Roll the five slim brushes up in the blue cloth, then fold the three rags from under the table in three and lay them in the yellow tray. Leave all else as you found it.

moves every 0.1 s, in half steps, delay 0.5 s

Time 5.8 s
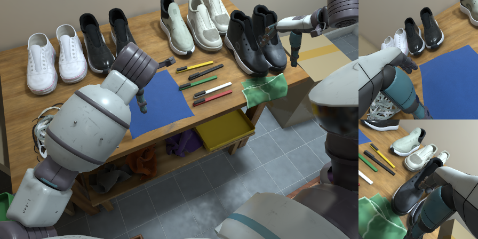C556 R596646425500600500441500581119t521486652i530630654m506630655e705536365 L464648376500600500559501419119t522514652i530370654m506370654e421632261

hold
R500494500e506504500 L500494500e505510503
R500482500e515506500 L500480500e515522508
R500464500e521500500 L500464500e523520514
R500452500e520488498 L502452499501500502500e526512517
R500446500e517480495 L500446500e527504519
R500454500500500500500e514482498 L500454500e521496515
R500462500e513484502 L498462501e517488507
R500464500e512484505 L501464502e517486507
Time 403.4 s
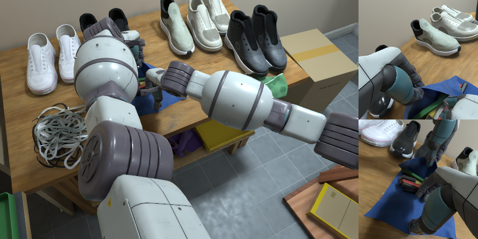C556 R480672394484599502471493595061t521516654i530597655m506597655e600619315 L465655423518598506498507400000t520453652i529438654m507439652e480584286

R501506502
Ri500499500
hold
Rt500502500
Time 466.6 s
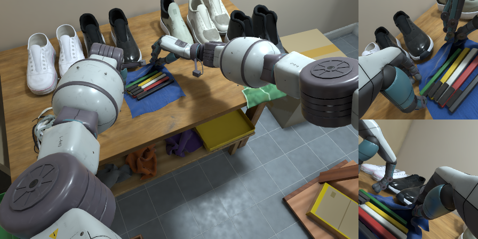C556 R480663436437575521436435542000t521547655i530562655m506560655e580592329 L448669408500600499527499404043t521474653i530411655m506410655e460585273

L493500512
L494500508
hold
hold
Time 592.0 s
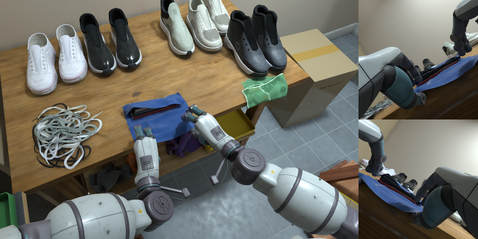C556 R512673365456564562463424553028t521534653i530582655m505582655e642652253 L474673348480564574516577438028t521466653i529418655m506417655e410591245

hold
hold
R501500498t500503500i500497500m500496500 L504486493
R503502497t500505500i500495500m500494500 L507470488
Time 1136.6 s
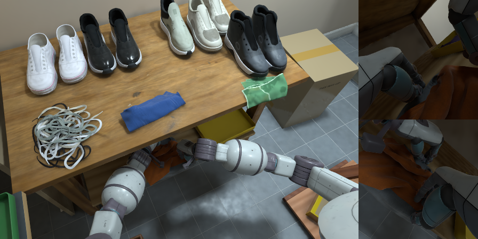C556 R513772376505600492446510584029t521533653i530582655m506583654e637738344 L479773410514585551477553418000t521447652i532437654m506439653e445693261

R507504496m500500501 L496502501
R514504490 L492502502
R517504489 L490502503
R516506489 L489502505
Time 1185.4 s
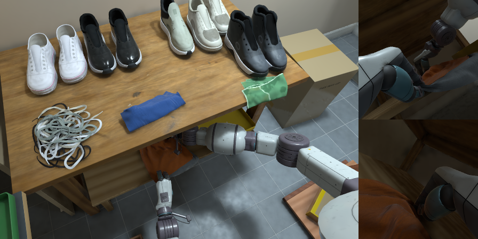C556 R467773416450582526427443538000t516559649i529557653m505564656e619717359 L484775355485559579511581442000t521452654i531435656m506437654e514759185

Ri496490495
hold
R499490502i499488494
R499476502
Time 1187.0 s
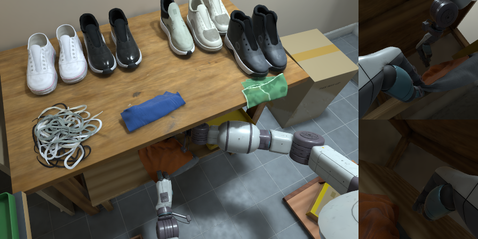C556 R484759417456583534434445551000t516561649i529557652m505567656e637718361 L484775355485559579511581442000t521452654i531435656m506437654e514759185

R559494489491516490500t502491502i502507503m500499500e535490506
R557494489491514490500t501491502i502507503
R545496491493512492500i503508503
R534498494494508493500t500492502
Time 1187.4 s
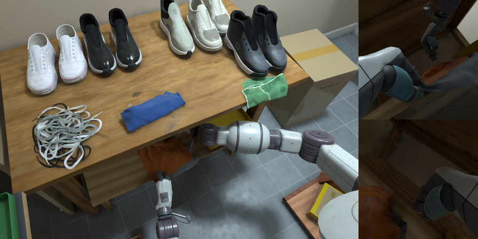C556 R495758414464587533437451561000t517561648i530556652m504567656e644717362 L484775355485559579511581442000t521452654i531435656m506437654e514759185

R517502495496504495500i503509503
Ri502506502m499500500
Rt499500500i500499500m500499500
Rt502511496i498492496m500495497
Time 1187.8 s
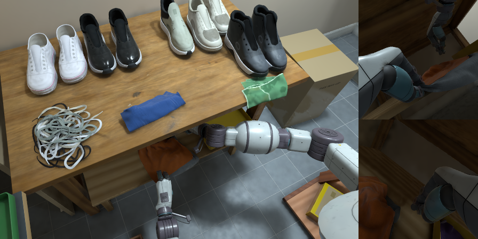C556 R509756412474592531442460571000t517559648i531556652m504566656e654715363 L484775355485559579511581442000t521452654i531435656m506437654e514759185

R498500499t504521492i497485493m501492495
R491500497
R482502495501500502500t503511496i498495498m501495498
R471502492t501501500i498503502m502497499
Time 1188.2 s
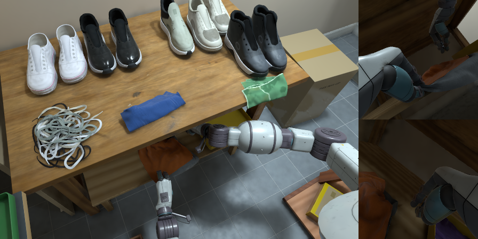C556 R511756411476593530442462572000t517551650i534565656m504566656e655714363 L484775355485559579511581442000t521452654i531435656m506437654e514759185

R461504487502500501500t500493502i498507503m501500500e465508496
R456504486503500503500t500491503i499507503m501500500e461508497
R456504486503500503500i501505502e461510495
R459506489503500503500t500492502e462512491
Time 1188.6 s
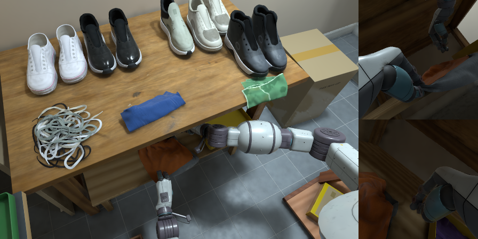C556 R510756410476592530442462572000t518561647i534555651m503565655e653715363 L484775355485559579511581442000t521452654i531435656m506437654e514759185

R461508487505500503500i501504501e463512488
R466518489
R470528490502500501500t500501500i499499500m500499500
R478538496t501512496i500495497m501495498
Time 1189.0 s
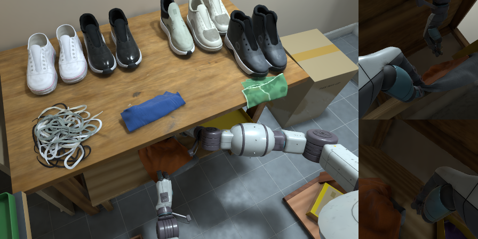C556 R501757408475592531443460572000t517558648i532560654m504566655e646717362 L484775355485559579511581442000t521452654i531435656m506437654e514759185

R487540498502500501500t502521492i499489495m501492496
R494534500t502518493i499490495m501493496
R495526497501500502500t501508497i499497499m501496498
R496520501501500502500t502504499i498499500m501494498e497506497
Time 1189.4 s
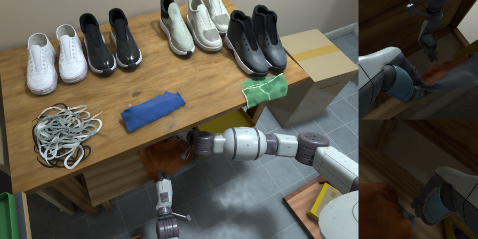C556 R494760406474591533443458571000t517551650i532561654m504566655e640719360 L484775355485559579511581442000t521452654i531435656m506437654e514759185

R501520502t504513495i497493498m502490496e499504498
R501518502t504515494i497489496m502489495e499504498
R500516500t505516494i497490495
R502510501i495493496
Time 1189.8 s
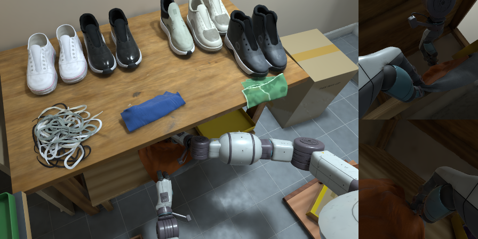C556 R491767405473590534444457570000t517559648i534555652m504565655e636723357 L484775355485559579511581442000t521452654i531435656m506437654e514759185

R506504507t505515494
R512502511
R514502512i496492496m502489494
R517502514
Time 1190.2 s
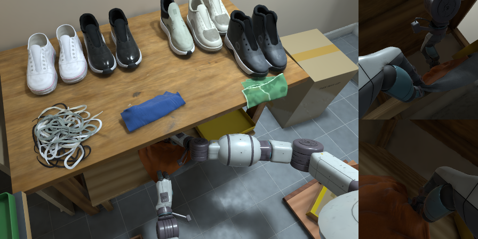C556 R491771406472590534444456570000t518559648i534553652m505565655e636724356 L484775355485559579511581442000t521452654i531435656m506437654e514759185

R517502514t506515494i497490495
R517502516t507515495m501488494
R515502516
R510502512
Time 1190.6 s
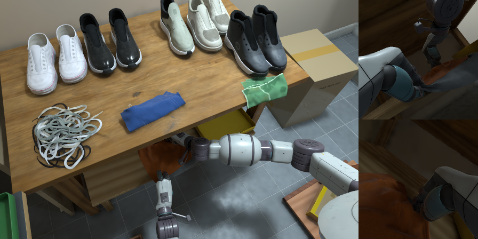C556 R493772407472590534444456570000t518560649i532554652m505565656e637724356 L484775355485559579511581442000t521452654i531435656m506437654e514759185

R503502503t507514494
hold
hold
hold
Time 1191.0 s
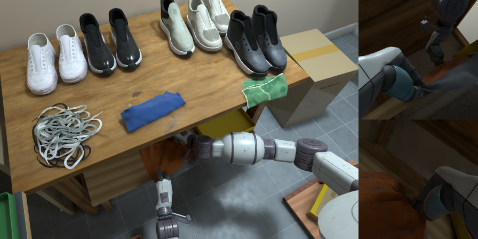C556 R497772411472590534444456570000t517561649i531555652m505566656e641724357 L484775355485559579511581442000t521452654i531435656m506437654e514759185

hold
L499506498504500501500t502479492i498516493m500505497
L501508498506500500500t502489496i498506497m500498499
L501508496507500502500t501507499i499487501m500485500
L499506496507500502500t501518500i499481499m500481500
L499504498506500500500t501521500i500477500m500483500
L501502498506500500500t500514501i500488499m500489501
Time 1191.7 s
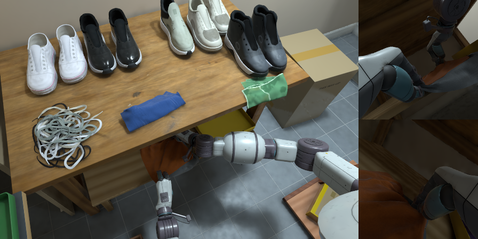C556 R497772411472590534444456570000t517561649i531556652m505566656e641724357 L484775355485559579511581442000t521452654i531435656m506437654e514759185

L501502498t500505500
L501502496504500501500
L503500491t500499500i500501500
L507500481500500500500
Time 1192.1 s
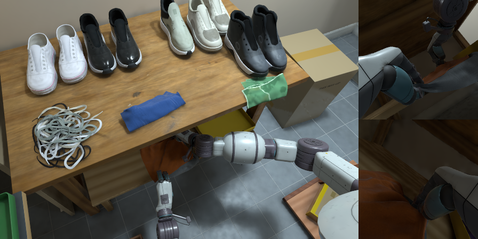C556 R497772411472590534444456570000t517561649i531556652m505566656e641724357 L484776354484555582510583446012t522458653i530425656m506424654e516759184

L510498478498500501500
L512498476
L512500476498500499500
L508498479
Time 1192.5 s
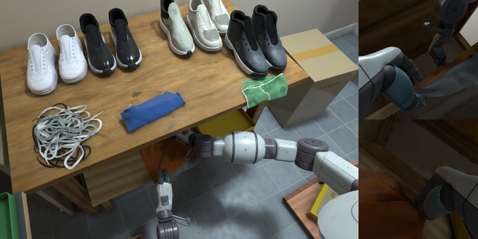C556 R497772411472590534444456570000t517561649i531556652m505566656e641724357 L485777353484552584509586449037t522471653i530413655m506414655e517759184

L505500488
hold
hold
L500500500
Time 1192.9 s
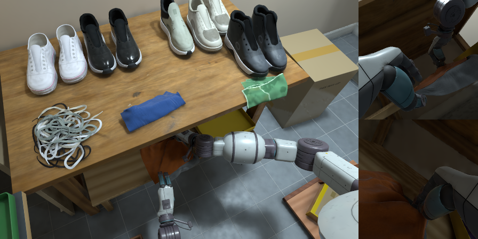C556 R497772411472590534444456570000t517561649i531556652m505566656e641724357 L486776349484552584509585448036t522470653i530414655m506414655e518758180

hold
hold
hold
hold
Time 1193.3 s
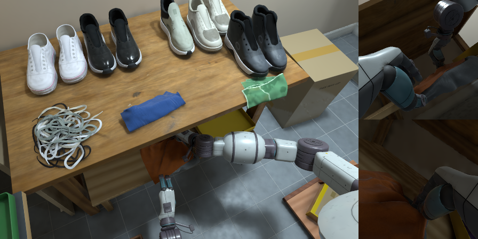C556 R497772411472590534444456570000t517561649i531556652m505566656e641724357 L488776346484553583510585448036t522470653i530414655m506414655e519758177

hold
hold
hold
hold
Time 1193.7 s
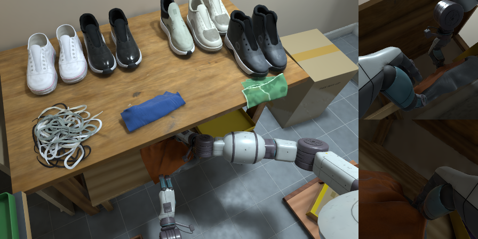C556 R497772411472590534444456570000t517561649i531556652m505566656e641724357 L488776346484553583510585448036t522470653i530414655m506414655e519758177

hold
hold
hold
hold
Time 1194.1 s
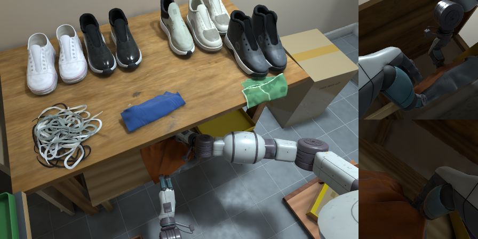C556 R497772411472590534444456570000t517561649i531556652m505566656e641724357 L488776346484553583510585448036t522470653i530414655m506414655e519758177

hold
hold
hold
L499482498496500499500t500497500i500502500m500503500
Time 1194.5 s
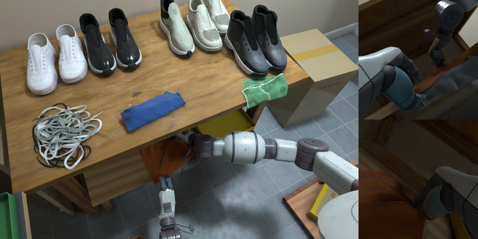C556 R497772411472590534444456570000t517561649i531556652m505566656e641724357 L488776346484553583510585448036t522470653i530414655m506414655e519758177

L498460499491500498500t500494500i500506500m500506500
L494438500485500498500
L489428505480500497500t500495500i500506500m500506500
L478434525480504496500t500495500i500506500m500506500
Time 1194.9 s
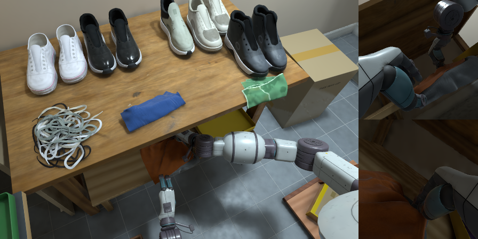C556 R497772411472590534444456570000t517561649i531556652m505566656e641724357 L488776346484553583510585448036t522470653i530414655m506414655e519758177

L468450547478510496500t500495500i500506500m500506500
L460468562478512496500t499495500i500506500m500506500
L457478567480512497500t499495500i500506500m500506500
L460486570482512497500t500495500i500506500m500506500
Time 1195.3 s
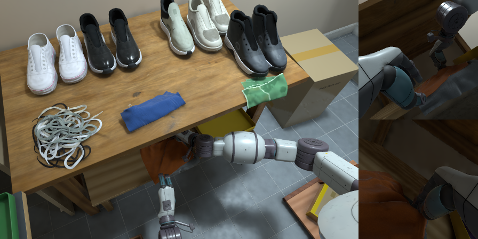C556 R497772411472590534444456570000t517561649i531556652m505566656e641724357 L487769346485558580510581442026t522466653i530419655m506419655e517756176

L461492572485514498500t500495500i500507500m500506500
L464498574487514498500t500495500i500506500m500506500
L465502573487516500500t500495499m500504499
L468506574489516499500t500494499e410426583
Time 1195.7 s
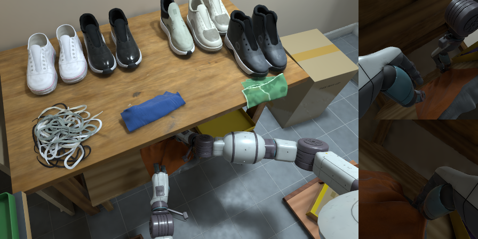C556 R497772411472590534444456570000t517561649i531556652m505566656e641724357 L481759354490571570509571430014t522460654i530426655m506426655e496751185

L468506574489516499500t500496499i500504499m500502499e432436587
L470508576491514498500t501490497i499508497m500504499e447446589
L473510577494512500500t501490496i499509496m500504498e455446588
L475514576496508501500t501497499i500503499m500501500e469454586
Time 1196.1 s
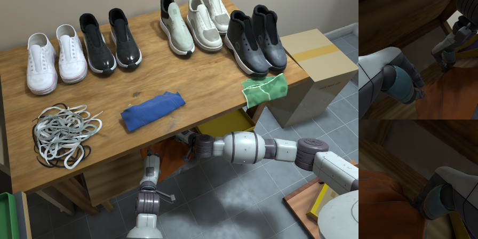C556 R497772411473590534444456570000t517561649i531556652m505566656e641724357 L474757370497578562503562422000t521454654i530433655m506433655e472739202

L476512574498506501500t501499500i500502499m500499500e482464580
L482512558498504501500
L487510541
L496506522500502500500i500502499
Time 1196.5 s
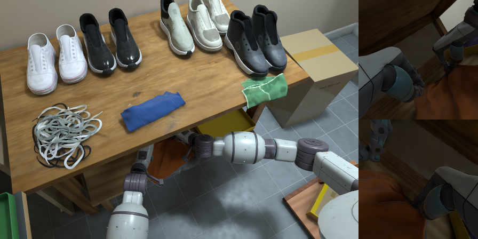C556 R497772411472590534444456570000t517561649i531556652m505566656e641724357 L467759387504584555493555417000t521450653i530436655m506438654e455723225

hold
hold
hold
L505514503496500499500
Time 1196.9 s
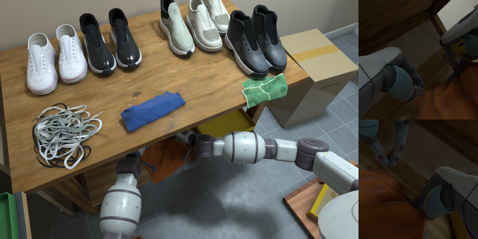C556 R497772411473590534444456570000t517561649i531556652m505566656e641724357 L463761401506585553489553416000t521450653i530435655m506437654e452718239

L510528505492500500500
L511536507
L510534505
L505532503
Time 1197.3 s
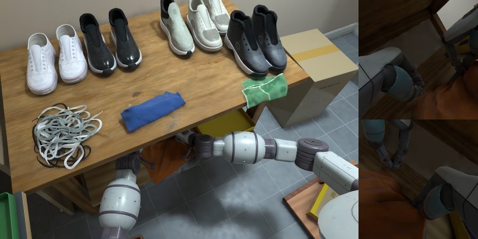C556 R497772411472590534444456570000t517561649i531556652m505566656e641724357 L463762403507585553489553416000t521450653i530435655m506437654e452717240

L502526501
L502520499
L502516499i500505499
L500512500t501493497i500509497m500503499
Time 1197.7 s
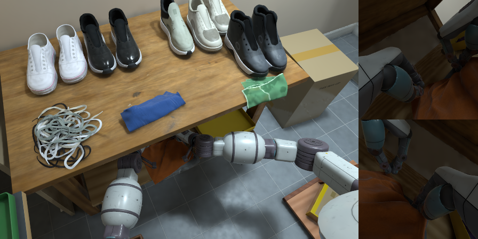C556 R497772411472590534444456570000t517561649i531556652m505566656e641724357 L464767404507587550489550414000t521450653i530435655m506437654e454718242

L500510500t502486495i499514495m501505498
Lt502485494i499515494m501505498
hold
Lm500504498
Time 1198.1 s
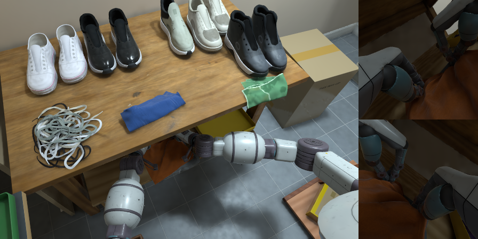C556 R497772411472590534444456570000t517561649i531556652m505566656e641724357 L465772404506587550489550414000t521449653i530435655m506437654e455720243

R503502503
R506502507e506492507
R512502511
R515502514
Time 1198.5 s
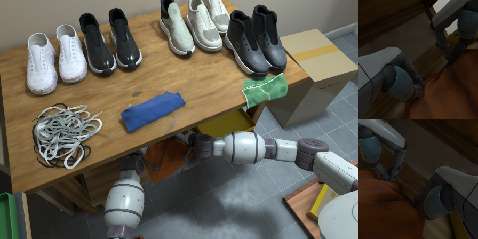C556 R497772411472590534444456570000t517561649i531556652m505566656e641724357 L465773404506587550489550414000t521447652i531436655m506439653e455720243

R517502516
R518502518
R515502516
R515504514
hold
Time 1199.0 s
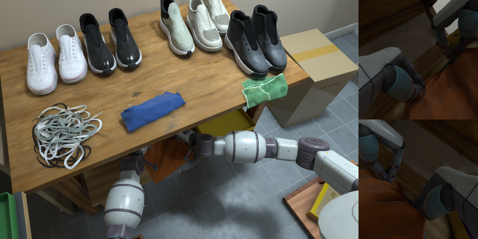C556 R498772412472590534444456570000t517561649i531556652m505566656e642723357 L465773404506586550489550414000t521447651i531436655m506439653e455720243

R503502503
hold
hold
hold
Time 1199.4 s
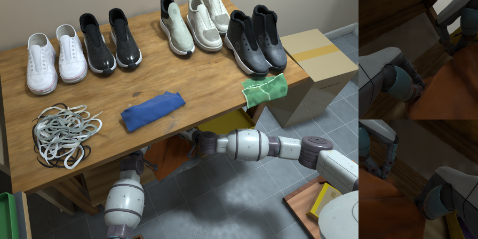C556 R502772416472590534444456570000t517561649i531556652m505566656e646722358 L465773404506586550489550414000t521447651i531436655m506439653e455720243

R501490504
R502478508
R505464511e510478518
R510458514e515472521
R518456518502496501500e526472517
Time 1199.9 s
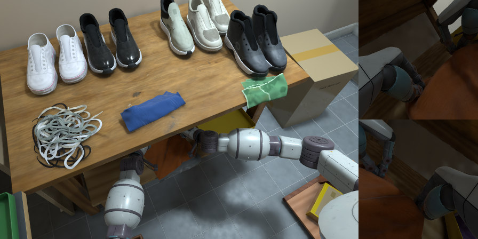C556 R503772416472590534444456570000t517561649i531556652m505566656e646722358 L465773404506586550489550414000t521446651i531436655m506439653e455720243

R524460518503492503500e536476514
R531462520503492503500t505499501i498500500m502495497e541478513
R530466518503494503500i499502500e541478511
R525474513503494503500t505500500i499501499m501494496
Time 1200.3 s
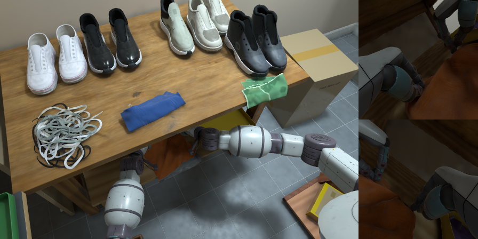C556 R504767418472590535444456570000t517561649i531556652m505566656e647720360 L465773404506586550489550414000t521446651i531436655m506439653e455720243

R517484509t506502499i500499499
R508492506t505502499i500498499
Rt504497501i501502501m500495498
Rt503491503i501506503m500497499
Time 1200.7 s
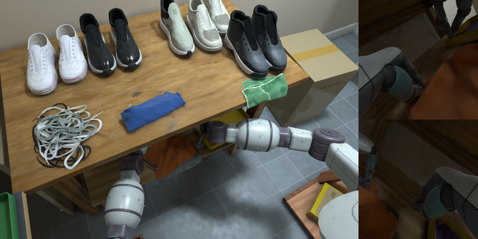C556 R509758422469588535442453566000t517560649i530557653m505567656e654715363 L465773404506586550489550414000t521446651i531436655m506440653e455720243

Rt503491502i502506503
R499502498t502491502i502506503m500498499
R504502486t502486503i503512504m500503500 L500498500
R512504471497504497500t501477504i504521504m499512501 L500488500
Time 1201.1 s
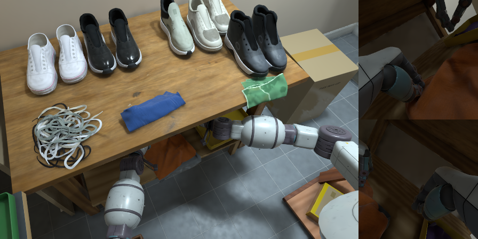C556 R512754423467587536441452564000t516561649i530557652m505568656e659712364 L465773404506586550489550414000t521446651i531436655m506440653e455720243

R520506454494506495500t501473503i502525502m499516501e515506495 L497476503
R522506441494508493500t501482501i501518501m501516500e515506494 L490468507
R523508437492508494500i499511499m501509499e514510492 L479474513504498499500
R523508439492508494500t502497501i498504499m501504499e512512490 L472484517508496500500
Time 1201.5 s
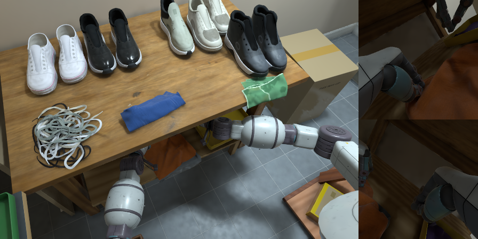C556 R513755422467588536441452565000t516556649i532561654m504568656e659712364 L465773404506587550489550414000t521447651i531436655m506440653e455720243

R522510439491508492500i497501498m501501499e508512491 L468496518508496500500
R518510436491508490500t501501500m501500499e500510494 L468496520506496500500i498512495m500502499
R512510436486508488500t501501500e489506497 L474496516504496501500
R506510438481508485500t501501500i499500500e478502502 L483498511504498499500t502489496i498510495m500501499
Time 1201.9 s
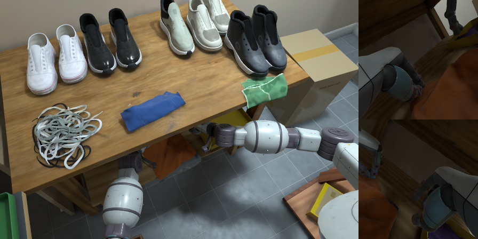C556 R517756412472590534442456569033t518531652i534584657m504584656e662713363 L464768405506586550489550414000t521447652i531436655m506440653e454719243

R501510439479508485500e470502503 L491500505t501497499i500505498m500499501
R499512440479506485500i499499500e467504501 Lt500503500i500501499m500497501
R500510450483504486500t501501501m500499500
R500506466488504489500
